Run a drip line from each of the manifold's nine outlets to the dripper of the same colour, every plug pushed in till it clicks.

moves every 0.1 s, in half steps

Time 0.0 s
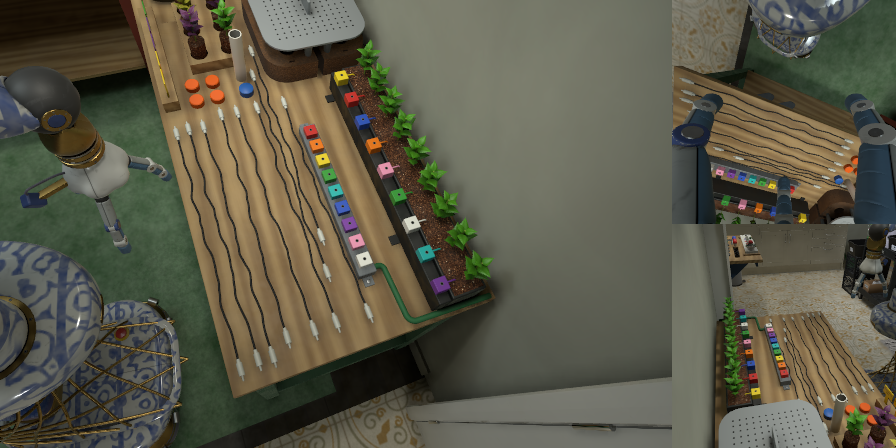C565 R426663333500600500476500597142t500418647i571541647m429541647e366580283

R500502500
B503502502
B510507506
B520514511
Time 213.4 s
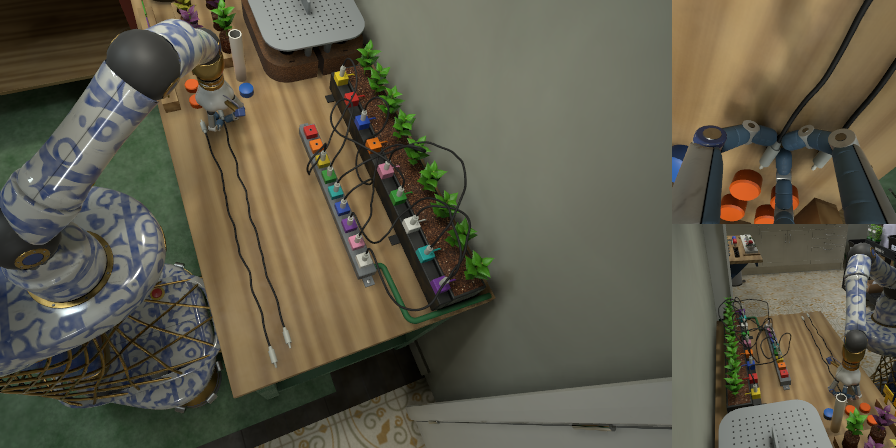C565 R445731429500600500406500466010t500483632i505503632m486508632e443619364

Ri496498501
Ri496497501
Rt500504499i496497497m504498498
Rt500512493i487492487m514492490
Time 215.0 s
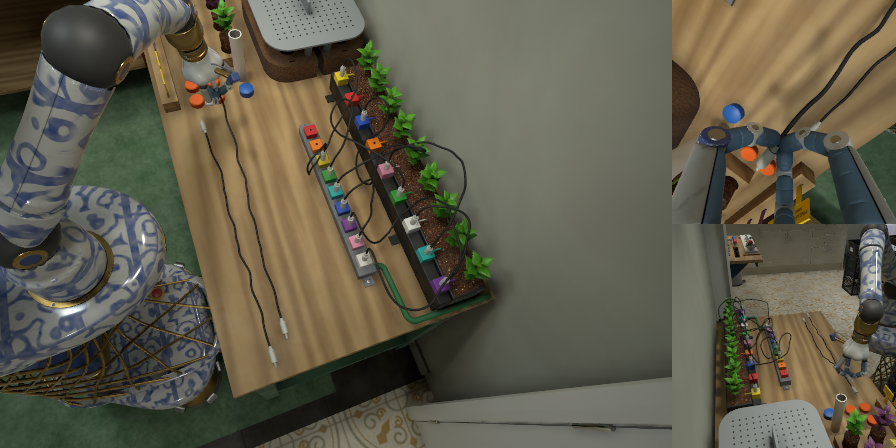C565 R448703428518598510418521446002t500487632i501502632m491506631e434602353

R548440478503466470500
R565462473501466468500
R573482469498468466500
R578494468495470464500t500515489i480487480m516490484
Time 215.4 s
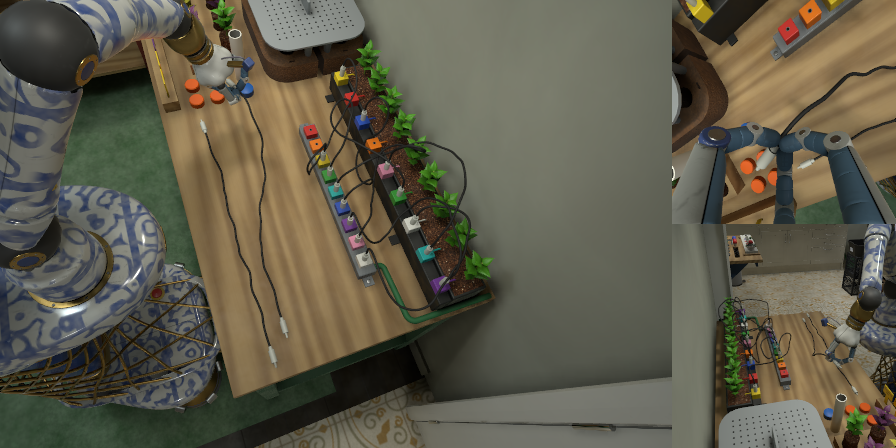C565 R460695423536592516438536430002t500487632i501502632m491506631e428595345

R578502468492470464500
R579504467487472463500t500517488i478486477m519488482
R579504467486474462500t500519486i477485474m521487479
R580504469484474461500t500520485i476485472m522487478
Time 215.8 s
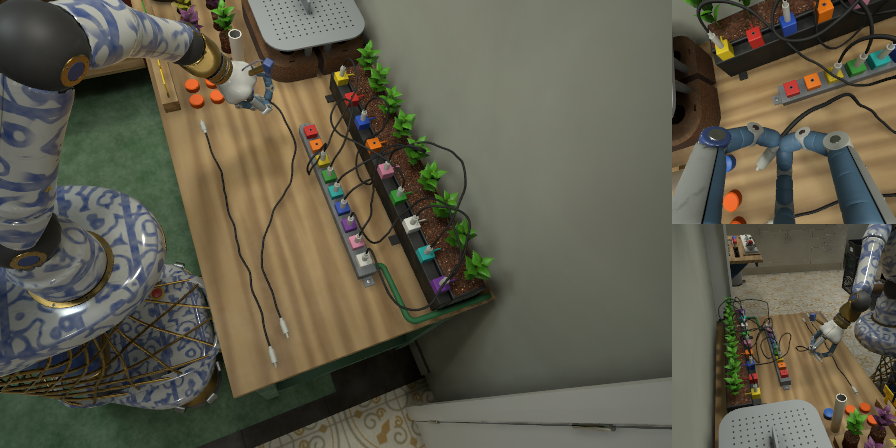C565 R481695416558579519470543415001t500487632i501502632m492505631e427594344

R580506469480476460500m522487477
R580508469477478461500
R581512471474480461500i475484471
R581520475471482461500t500520484
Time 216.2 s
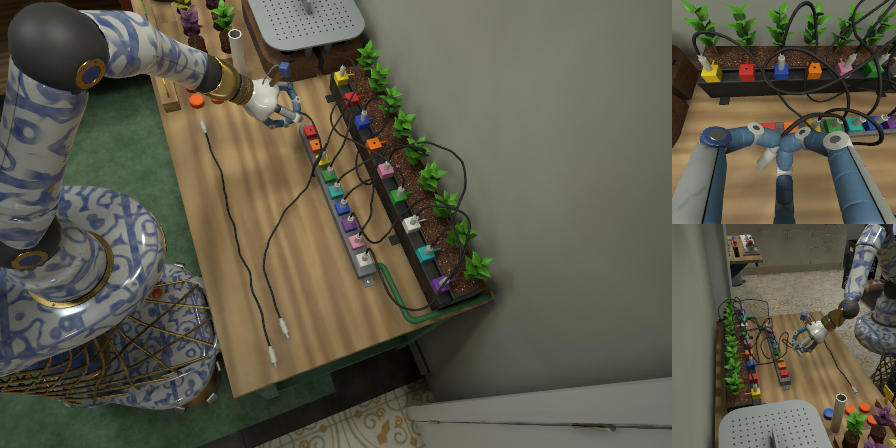C565 R499696409575563517496531405001t500487632i501502632m492506631e430596347

R579528481470484460500
R570536490467486461500
R556540494466488462500
R540536500469492467500
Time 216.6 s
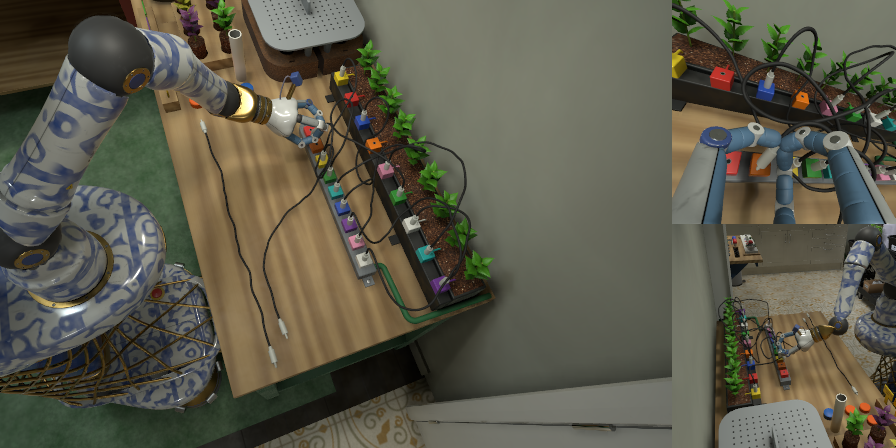C565 R513702407589544512511506401001t500488632i501502632m492506631e438607356

R526528502476496475500
R512516501486498485500
Rt500517487i478486476m519488481
Rt500515490i480487481m516490485
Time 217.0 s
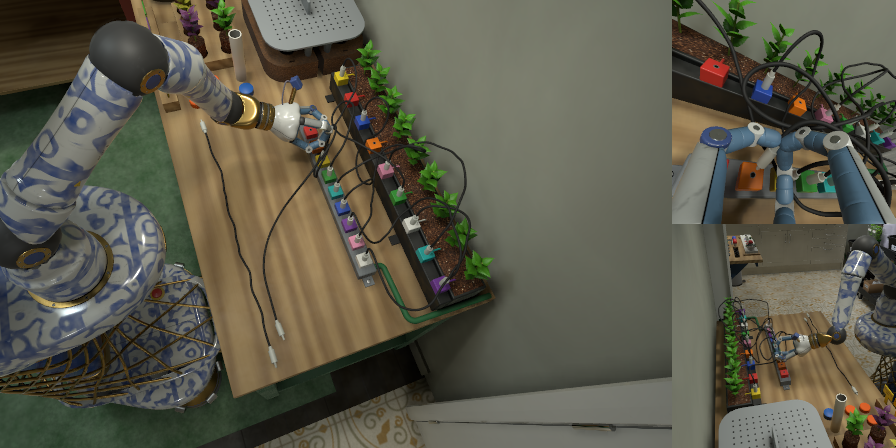C565 R516704407592537510513496401001t500488632i501502632m492506631e440614361

hold
R500504500
hold
Ri480487480
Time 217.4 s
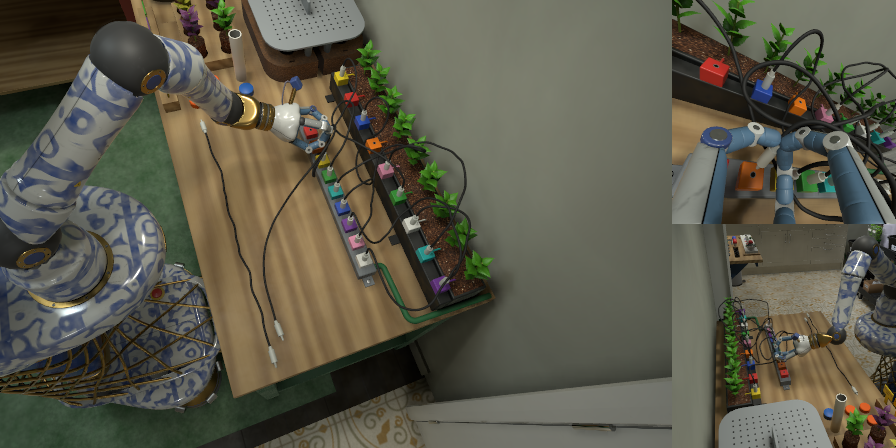C565 R516705407592537510513496401001t500487633i501502633m492506632e441614361

hold
R500504500499500502500
R497508500497498500500
R497510500496498499500
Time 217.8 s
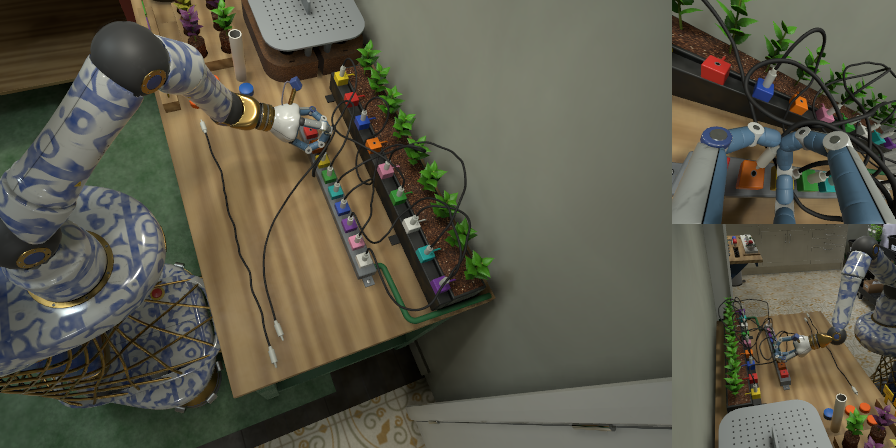C565 R515706407592537510513495401001t500487633i501502633m492506632e441614361

R497510500493498500500
R497510500
R497512500497498500500
R497512500
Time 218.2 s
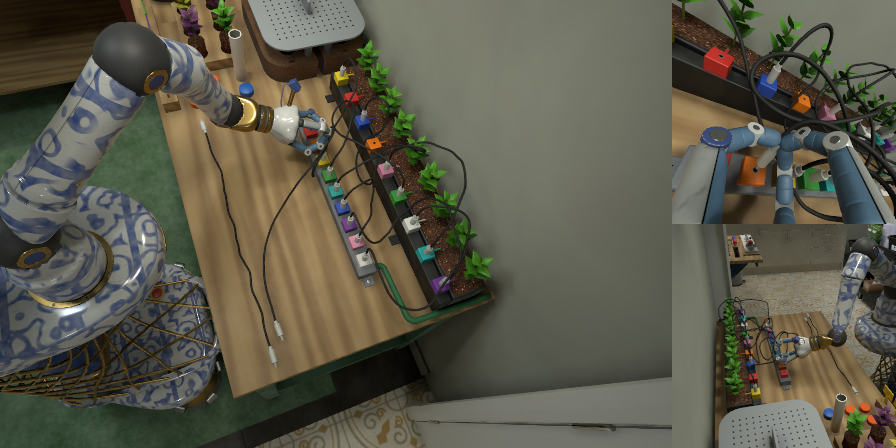C565 R515707407592538510515492401001t500487633i501502633m492506632e441615362

R498512499
R497508500
R493504500
R487502498
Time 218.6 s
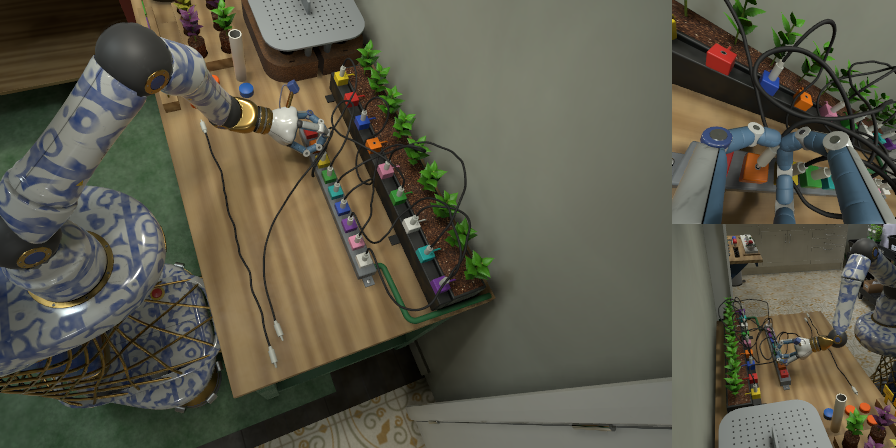C565 R514708407592538510515492401001t500487633i501502633m492506632e441616363

R484504498t500517487i478486476m519488481
R484504498t500519485i476485473m521487478
R484506498t500521483i475484469m523486475
R487508498
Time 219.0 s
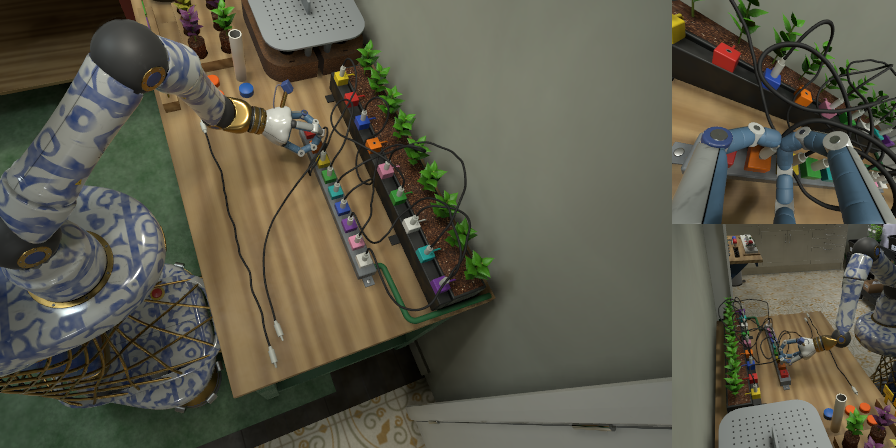C565 R511708407592537511515492401000t500488632i501503633m492506632e440615363

hold
Rt500519485i476484473m521487478
Rt500517487i478486477m519488481
Rt500515490i481487481m516490485
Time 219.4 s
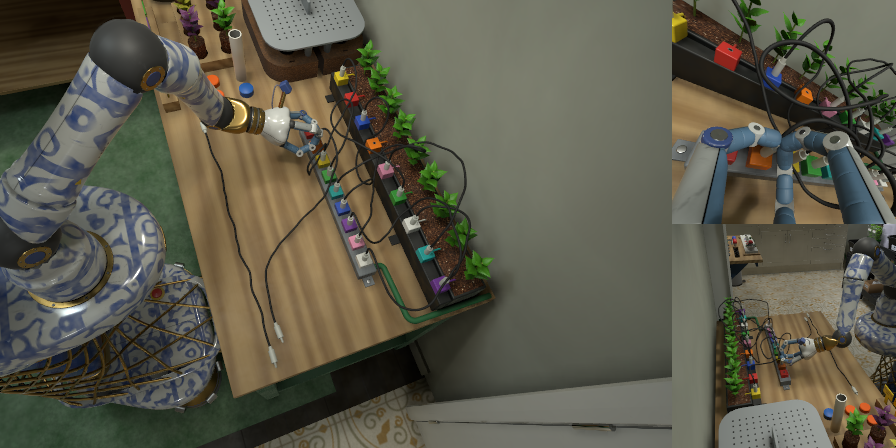C565 R510708407592538510515492401001t500488632i501503633m492506632e440615363

Rt500512492i484489485m513492488
Rt500510493i487490488m510493491
R500512500t500507495i490492492m507495494
R500518500t500505497i493494495m503497497
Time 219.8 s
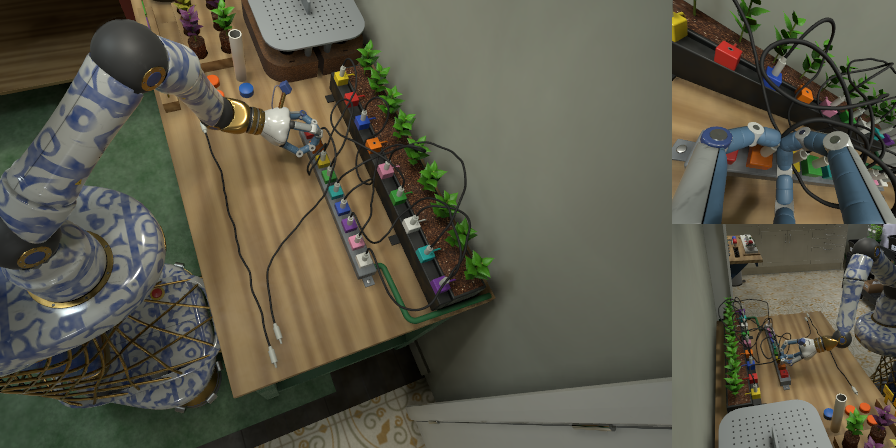C565 R510709407592537510515492401002t500487633i501503633m491506632e440615364

R500522500t500505497i494495495
R500524500
R500526500i493494494
R501522498t500506496m505496496
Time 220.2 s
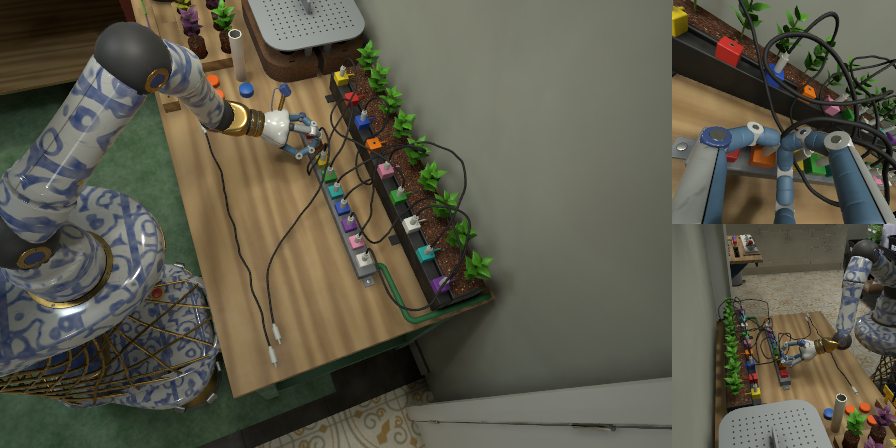C565 R510711407592537511514492401003t500487633i502503634m491507632e441617365

Rt500507496i491493493m506495496
Ri490492492m506495495
R502510501t500508496i489492492
R502504501t500509495i488492491m507494494
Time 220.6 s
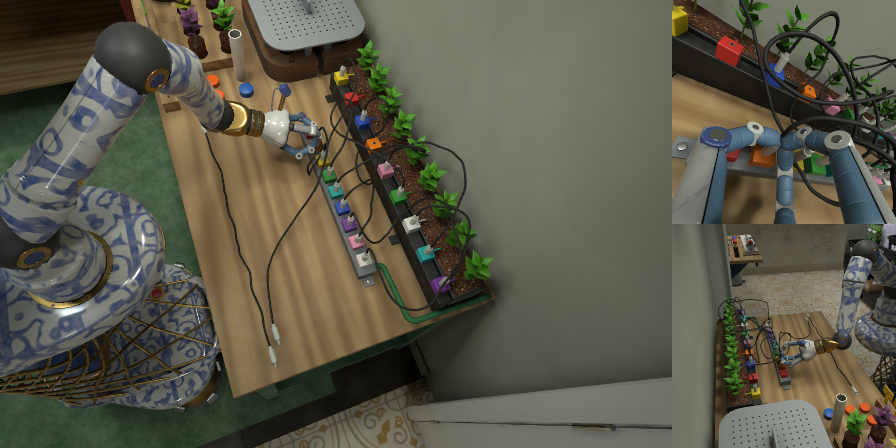C565 R510711407592537511515492401003t500487633i503503634m491507632e440617364

R503504500i488491490m508494494
Rt500510494i487491489m509494493
Ri486490489m509493493
Rt500511493i486490488m510493492
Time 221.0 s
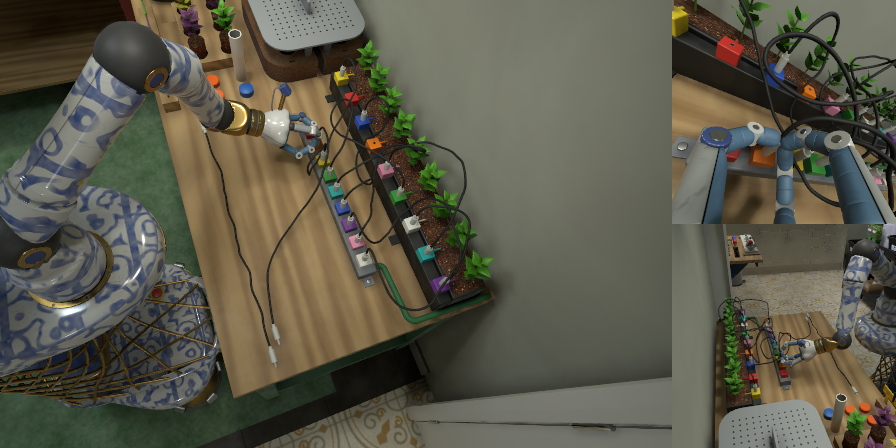C565 R510710407592538511515492401003t500487633i503503634m492506632e440616364

Ri485490487m510493491
Rt500509494i488492489m508494493
R503504500t500502497i500498495m501498497
Rt500494499i512505498m493503500
Rt500492500i516507499m490504501
Rt500492501i517507501m491504502
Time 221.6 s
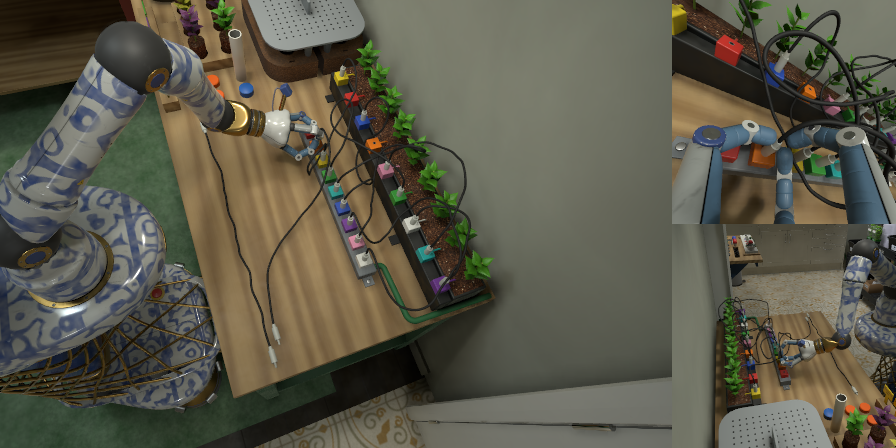C565 R510711407592538510515492401014t500482632i510506631m487508631e440616364

Rt500496500i510505501
Rt500499500i504502501
hold
R498500499
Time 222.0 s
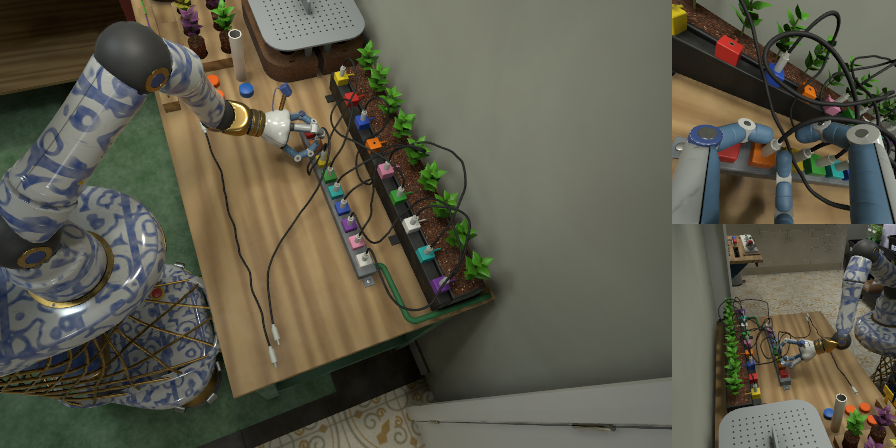C565 R510711407592538510515492401027t500478633i519511633m482510633e440616364

R496494499
R487488498
R477480498i500501500
R462472497
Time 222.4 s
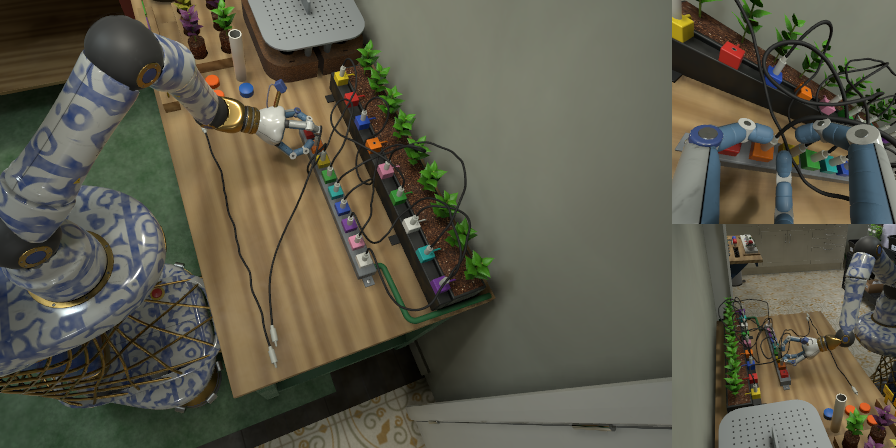C565 R506707406592538511515492401027t500479633i519511633m482510633e438614363

R449462495i499500500
R432450492496496509500
R414436489492486524500
R406428475489476539500
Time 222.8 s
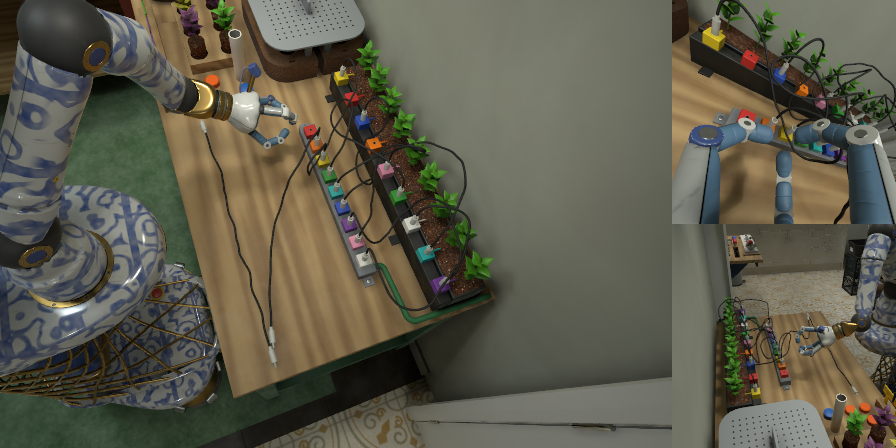C565 R490695404586549516523490403027t500479633i518511633m482510633e428600355

R408430459486468546500
R430448433485460544500
R460474403486456539500
R487496393487460530500
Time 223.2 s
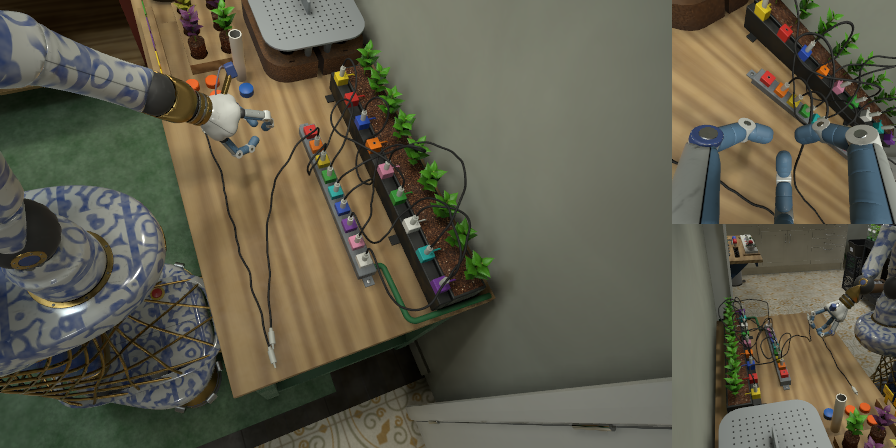C565 R477685388561573530553491416027t500479633i518511632m482510633e405582329

R502508407491466518500
R509520414492470514500
R514526404490470513500
R517530386487464510500
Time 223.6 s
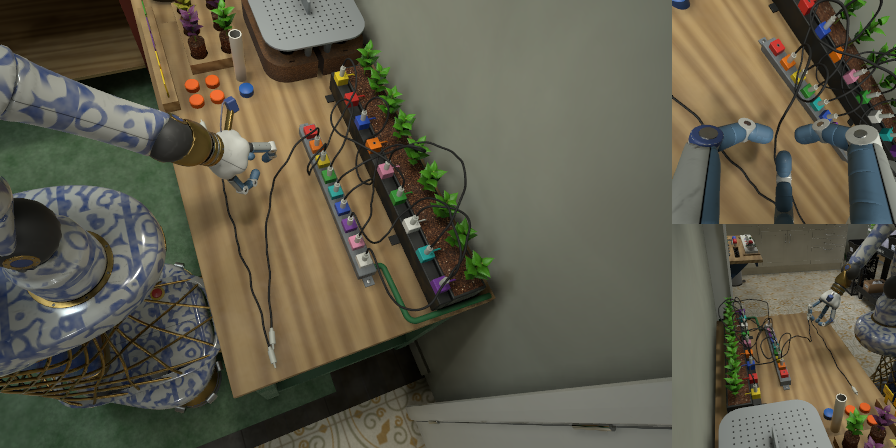C565 R479687368545580538573492432027t500479633i518511632m482510633e398581321

R516530377484460508500
R516530375481460506500
R518528374478460503500
R518526374476460502500
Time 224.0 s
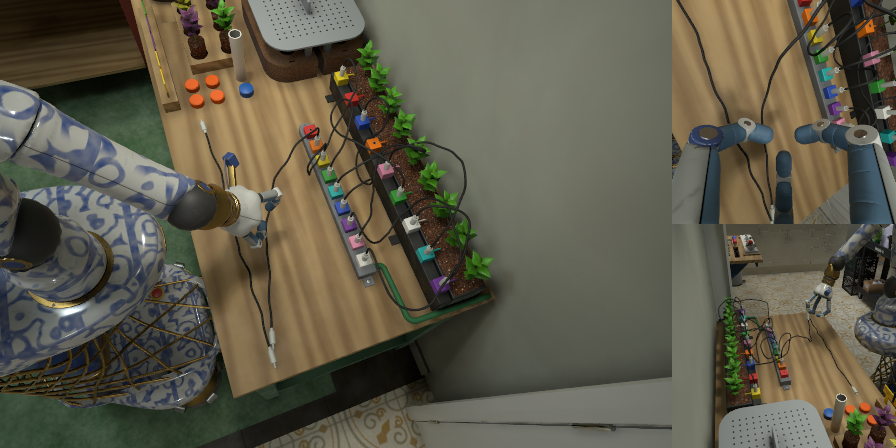C565 R482693341531587538590486458027t500479633i518511632m482510633e404581317

R517526376473462503500
R517524376469460505500
R518526379466460505500
R519530380465458507500
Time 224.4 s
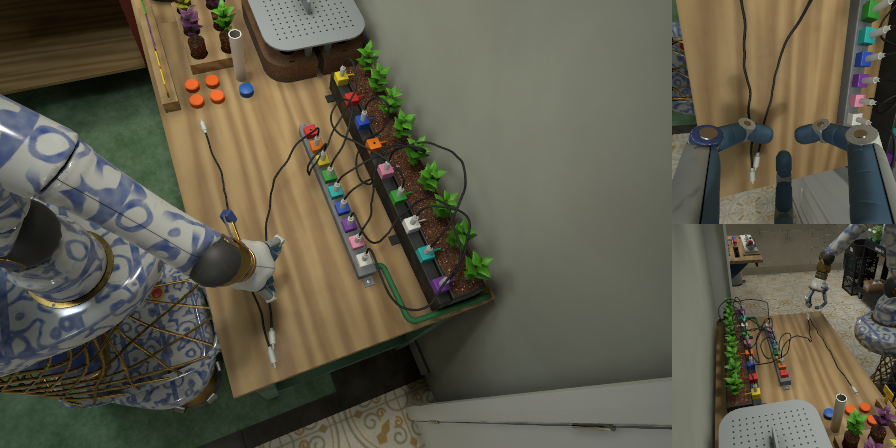C565 R485698315519594527598483490027t500479633i518511632m482510633e415584314

R518548389466458509500
R516574405464458511500e577532483
R513588435468460513500
R509584467473464513500
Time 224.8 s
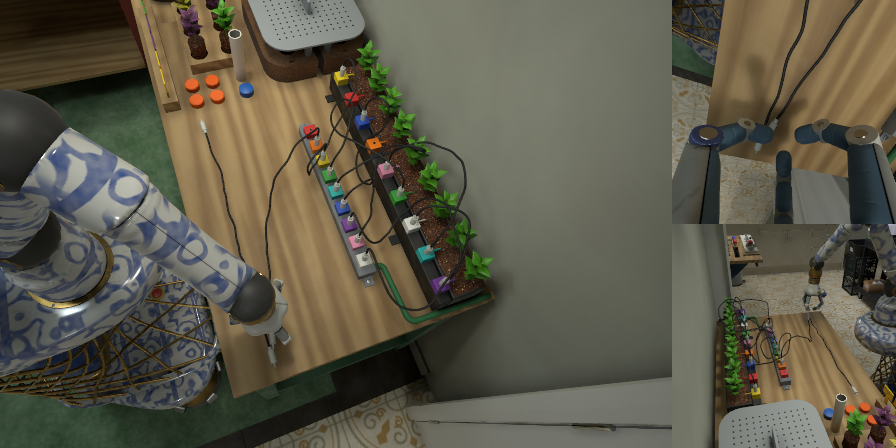C565 R488713296505600509597493523027t500479633i518511632m482510633e431591311

R507568490478472509500
R504550501485480506500
R502532501492488504500
hold
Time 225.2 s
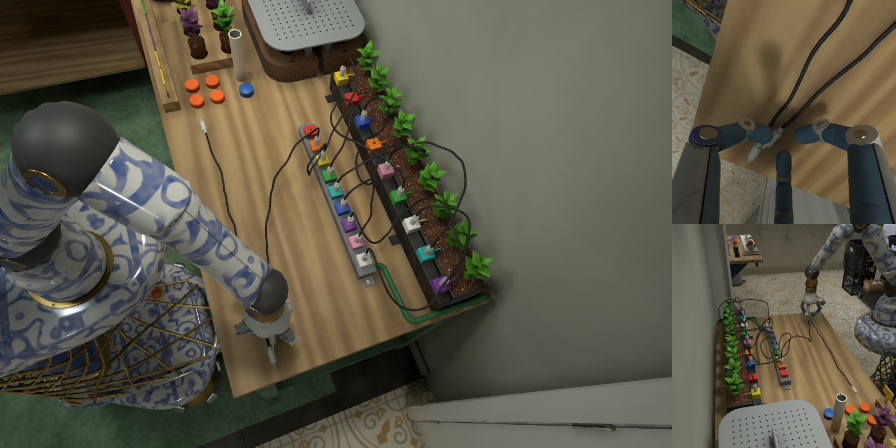C565 R488722296500600500594500535027t500479633i518511633m482510633e441597313

hold
hold
hold
R505496484500510500500
R508488466500520500500
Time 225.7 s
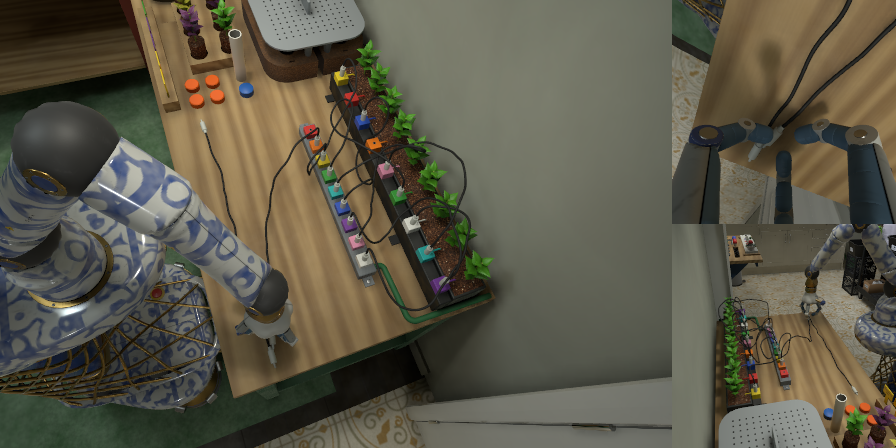C565 R489721294500600500594500533027t500479633i518511633m482510633e441597313

R509484457500524500500
R509486462500524500500
R508492476
R503500492500504500500
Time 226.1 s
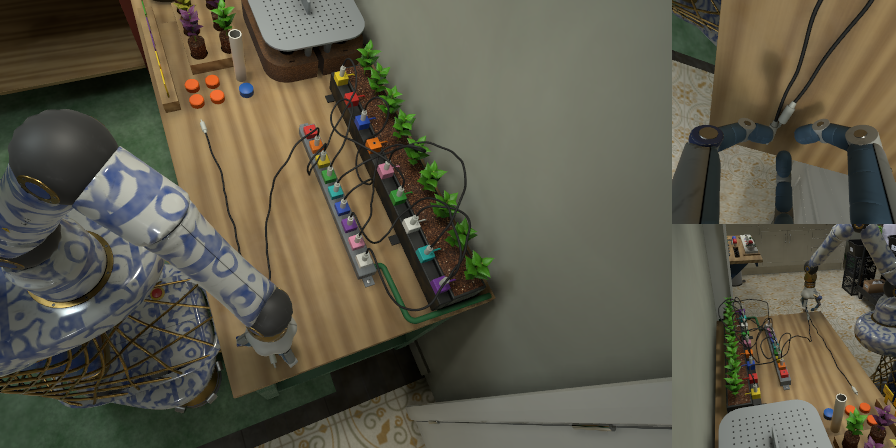C565 R490718287500600500598500518027t500479633i518511633m482510633e441597311

hold
hold
R498506506
R496510512
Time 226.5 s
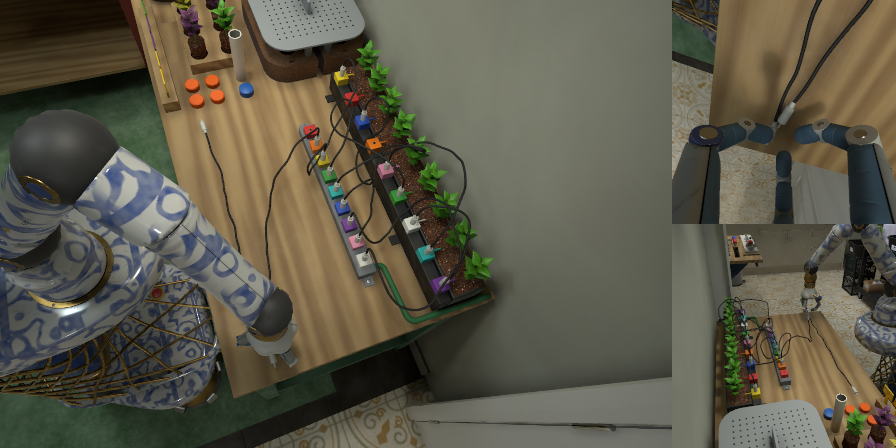C565 R490719287500600500598500518027t500479633i518511633m482510633e441597311

R495510516500502500500
R495510516
R495510516
R498512516
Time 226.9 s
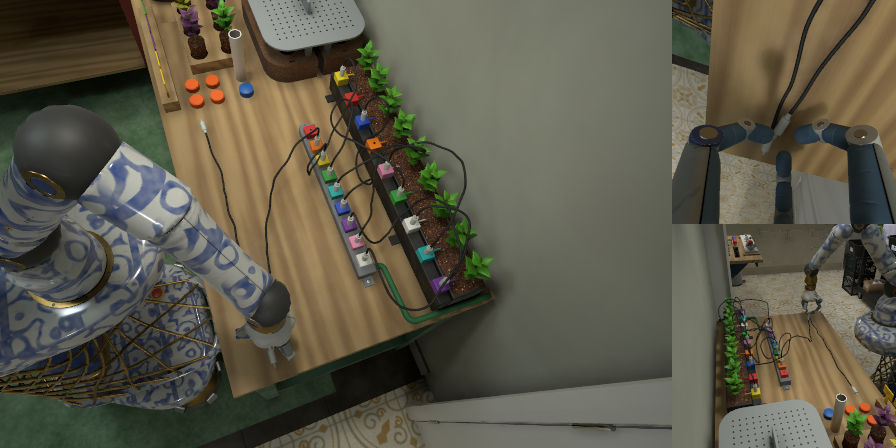C565 R489720291500600500599500517027t500479633i518511633m482510633e441597312

R498510516
R496512515
R500518510
R505526504
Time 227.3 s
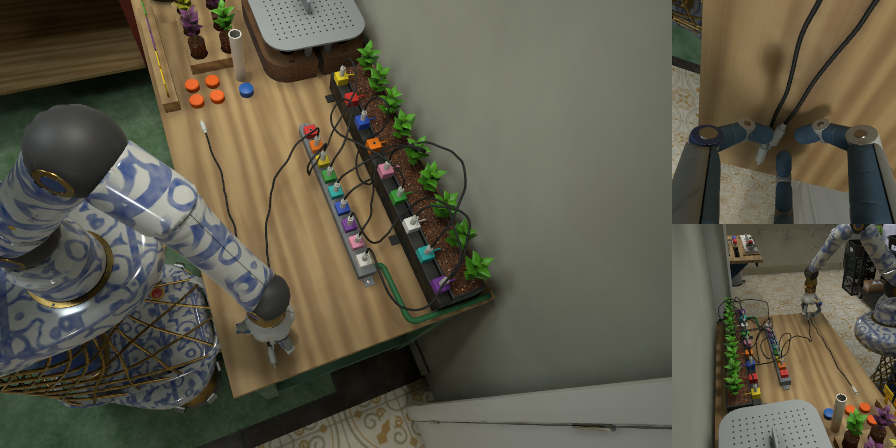C565 R489723294500600500599500517027t500479633i518511633m482510633e442598313

R504528501
R500524500
R500520500
R501516498
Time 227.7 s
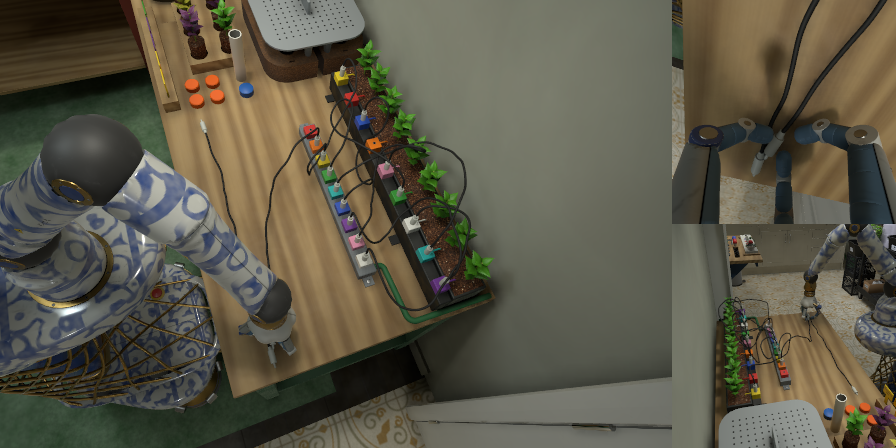C565 R490728294500600500599500517027t500479633i518511633m482510633e446601313

R507512500
R516508502
R531508505
R538512509
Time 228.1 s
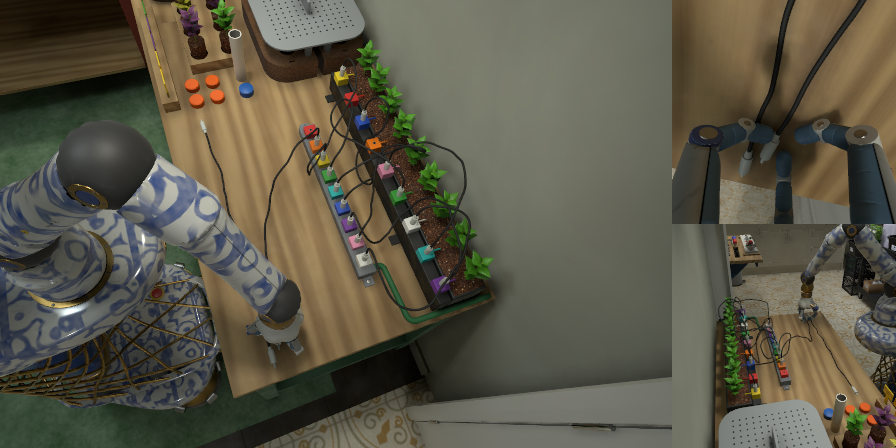C565 R494730294499600500599501517027t500479633i518511633m482510633e448603313

R524512508
R502508507
R495506504
hold
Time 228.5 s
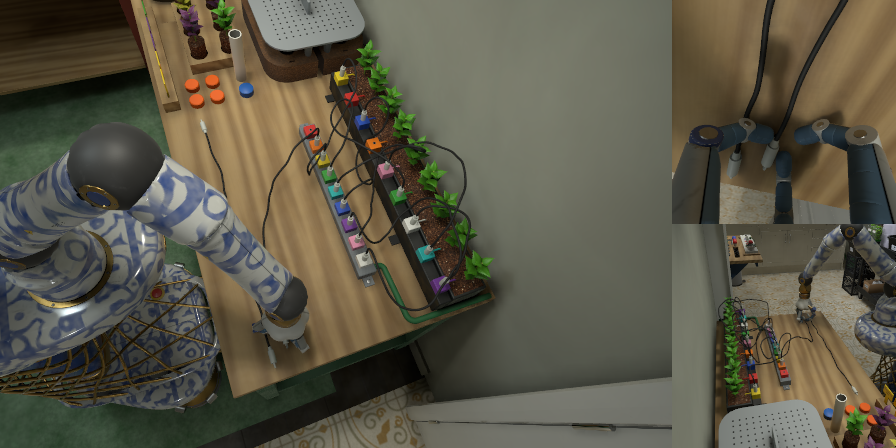C565 R496731295500600500599500517026t500479632i518511632m482510632e450605313

hold
Ri501499501
Rt500505500i497497500m504498500
hold
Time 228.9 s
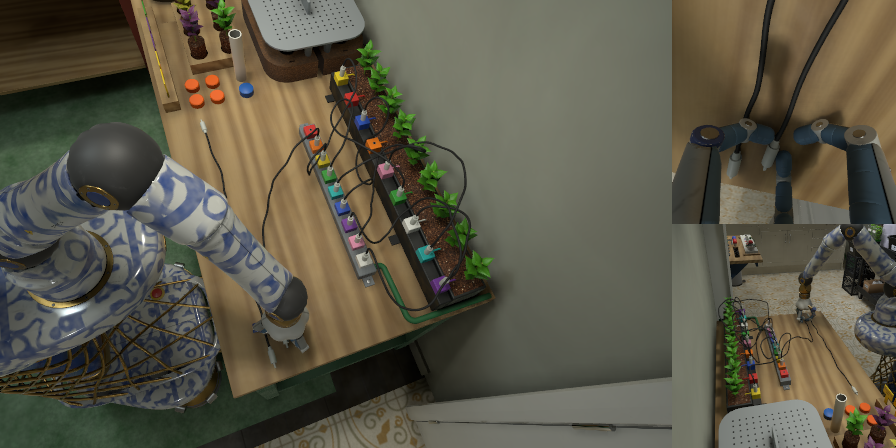C565 R496731296500600500599500517022t500481632i517510632m483509632e450605313

Ri496498500
Rt500503501i496498501m504498501
Rt500501501i496498501
Rt500498500i496498500m504498500
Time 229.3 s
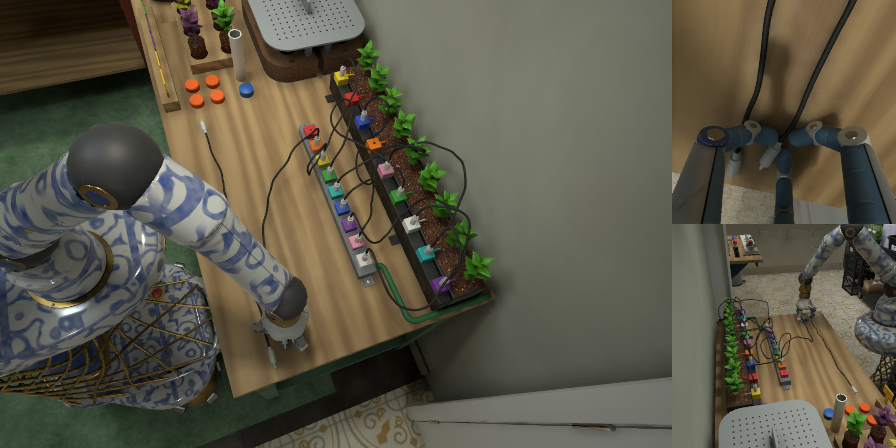C565 R496730296500600500599500517014t500484633i512507633m487508633e450605313

Ri496498500m499500500
Ri496498500m499500500
Ri496498500
Ri496498501
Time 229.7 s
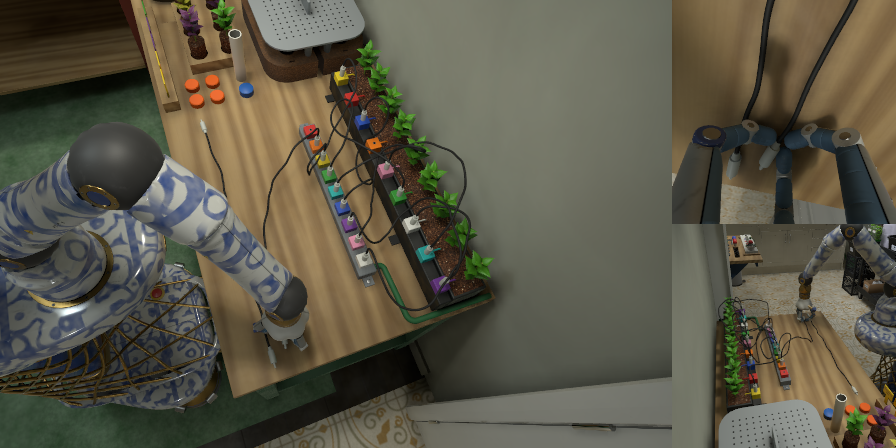C565 R496731296500600500599500517012t500482632i507505632m487507632e450605313

Ri497498501
Ri497498501
Ri496498501
Ri496498501
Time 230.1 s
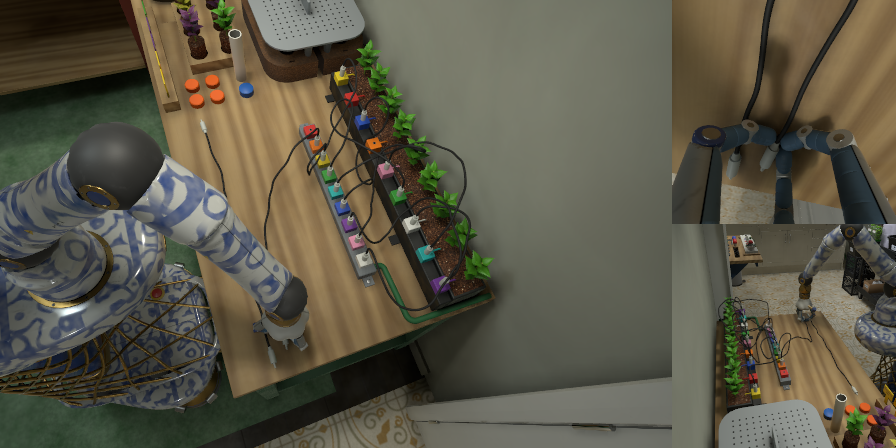C565 R496731296500600500599500517009t500482632i503502632m487507632e450605313

Ri496498501
Rt500505498i495497496m506497497
Rt500514493i487492486m516491488
Rt500520486i480488474m523487478
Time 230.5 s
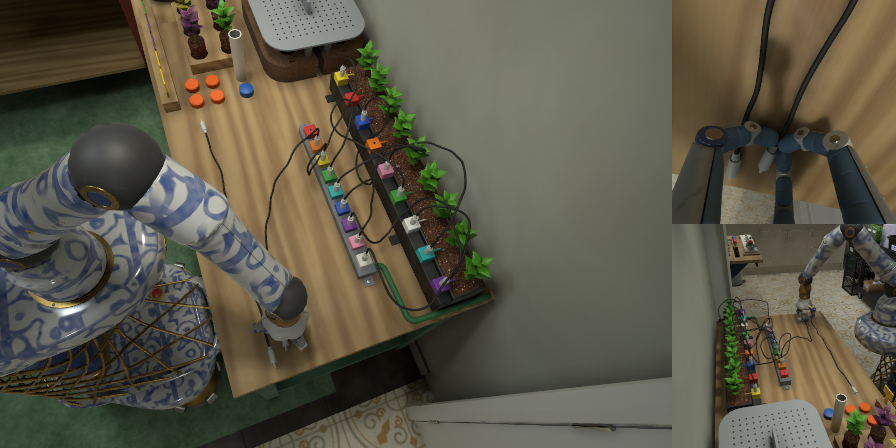C565 R496731296500600500599500517002t500485631i501501631m491505630e450605313

R500498500t500520486i478487473m522487478
R500488500t500517489i480488478m520488482
R500472500t500512493i483491485m516492488
R500456500t500509495i485493488m514494490
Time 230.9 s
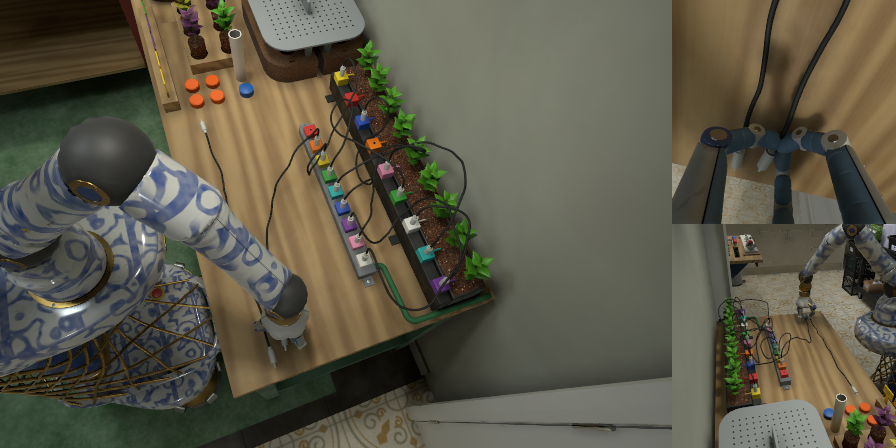C565 R496726296500600500599500517000t500489630i500499630m491503630e448603314

R500436500501504496500t500511493i483492485m516492488
R497418500504512488500t500498502i502502502m503500502
R497400500507518483500m503500502
R499386502511520481500
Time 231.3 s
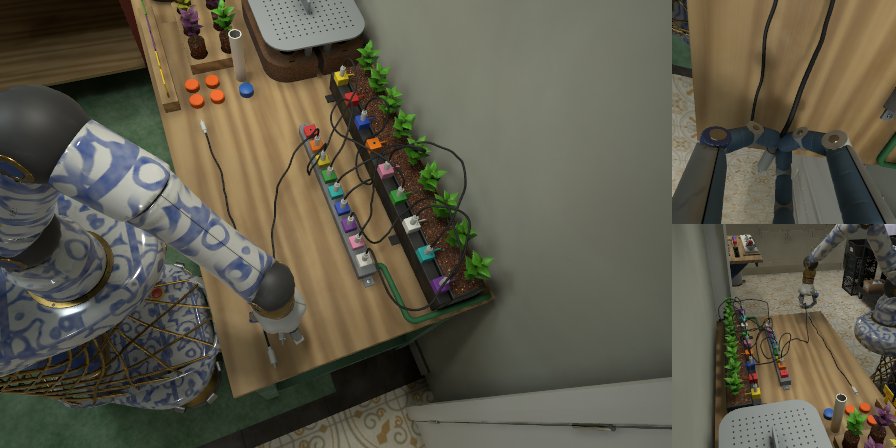C565 R496706296510599504599490507001t500486633i501501633m491506633e435593314

R508384513513522480500m504498500
R515390534513522480500
R528410560513522482500m505497500
R540434584515522484500
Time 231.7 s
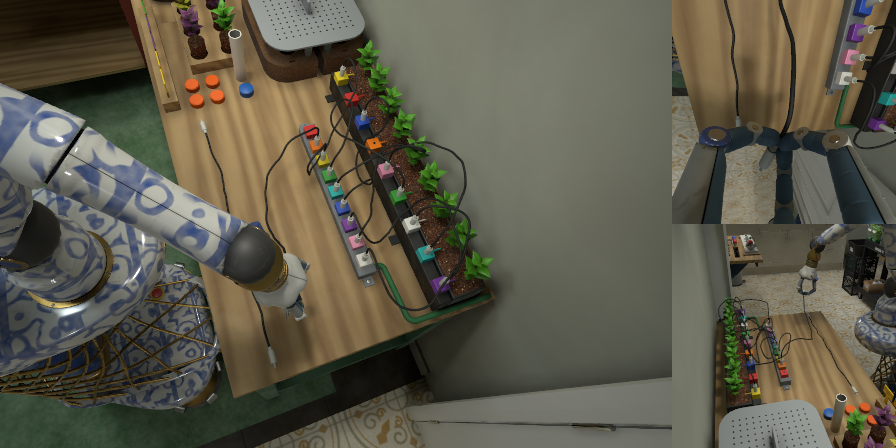C565 R501684306526596510596476489002t500485633i503501634m492506633e417584315

R549458598517522483500
R553470606517522483500m506496498
R554474609517520483500m506495498
R552476611519520481500i498500499m507495498
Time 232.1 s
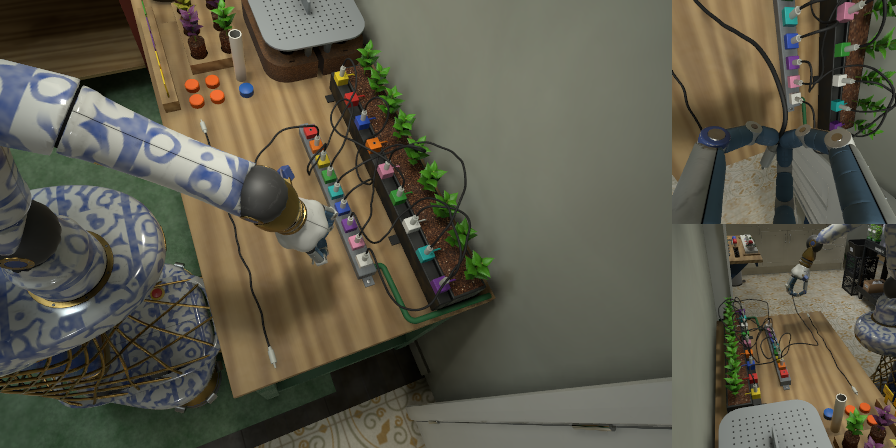C565 R512676329539591517589467470002t500485633i505501634m493505635e415584319

R552476611520520483500t500503499i496499498m504497497
R554478609519520484500t500511493i486494488m514491486
R554478609521518485500t500519486i477489476m523486474
R552476611522518484500t500522482i473487468m527484468
